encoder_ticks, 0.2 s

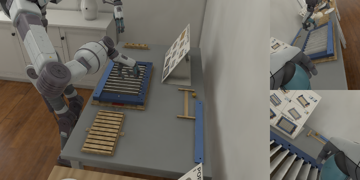R joints 64 49 -87 130 14 -82 86, 524 -100 913, 9 -1 -100, 100 -1 9, 36, tips 22 19 144, 22 97 146, 9 54 93. L joints 45 107 -69 128 122 -32 -67, 342 432 993, 1 0 -100, -46 89 0, 50, tips 22 -23 153, 29 -93 155, 6 -93 154. Torso joints 555. Base. Camera 757 -1329 1736, -13 80 -59, 99 16 0
2773,2604,1062,3526,2207,1110,3025,36,22,19,144,22,97,146,9,54,93,2564,3263,1268,3506,3439,1689,1290,50,22,-23,153,29,-93,155,6,-93,154,555,0,0,2048

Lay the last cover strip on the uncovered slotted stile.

2802,2633,1083,3452,2267,1200,2977,32,23,23,134,23,95,139,9,55,93,2564,3263,1268,3506,3438,1688,1291,50,22,-23,153,29,-93,155,6,-93,154,555,0,0,2048
